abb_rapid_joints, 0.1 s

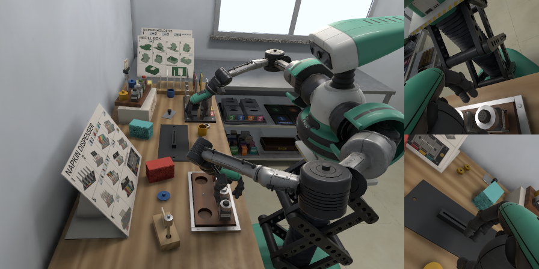R joints 89 86 -87 124 60 -58 47, 479 -318 147, 0 0 -100, 100 -1 0, 30, tips 15 24 124, 24 69 126, 6 69 125, -10 40 66, -22 39 59. L joints 101 43 -104 93 126 -92 -113, 410 157 116, -1 1 -100, 93 36 0, 49, tips 15 -15 124, 24 -78 125, 6 -79 125, -10 -41 62, -21 -39 58. Torso joints 236. Base. Camera 587 791 751, -11 -84 -53, -99 8 7
T_ROB_R: MoveAbsJ [88.8,86.1,-86.7,124.1,60.0,-57.9,47.3], vmax, fine, tool0;
T_ROB_R: g_MoveTo 30.2;
T_ROB_R: Set_thumb [15.3,24.0,124.3];
T_ROB_R: Set_index [23.6,69.3,125.8];
T_ROB_R: Set_middle [5.9,69.1,124.7];
T_ROB_R: Set_ring [-10.1,40.3,66.1];
T_ROB_R: Set_little [-21.6,39.2,59.4];
T_ROB_L: MoveAbsJ [100.6,43.4,-104.1,92.8,126.1,-92.4,-113.1], vmax, fine, tool0;
T_ROB_L: g_MoveTo 48.6;
T_ROB_L: Set_thumb [15.1,-14.9,124.2];
T_ROB_L: Set_index [23.9,-78.4,125.4];
T_ROB_L: Set_middle [6.4,-78.7,125.0];
T_ROB_L: Set_ring [-10.0,-40.9,61.6];
T_ROB_L: Set_little [-21.4,-39.4,57.8];
Set_torso [236.4];
Set_base [0.0,0.0,0.0];

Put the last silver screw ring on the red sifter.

T_ROB_R: MoveAbsJ [92.2,86.1,-83.3,124.1,65.6,-62.9,44.4], vmax, fine, tool0;
T_ROB_R: g_MoveTo 30.3;
T_ROB_R: Set_thumb [15.4,24.0,124.3];
T_ROB_R: Set_ring [-10.2,39.7,65.9];
T_ROB_R: Set_little [-20.9,39.3,59.0];
T_ROB_L: MoveAbsJ [102.8,43.6,-103.8,93.0,127.8,-94.1,-112.2], vmax, fine, tool0;
T_ROB_L: g_MoveTo 48.7;
T_ROB_L: Set_thumb [15.3,-14.3,124.1];
T_ROB_L: Set_index [23.9,-78.4,125.5];
T_ROB_L: Set_middle [6.3,-79.0,125.0];
T_ROB_L: Set_ring [-9.9,-40.9,63.6];
T_ROB_L: Set_little [-21.0,-39.0,59.3];
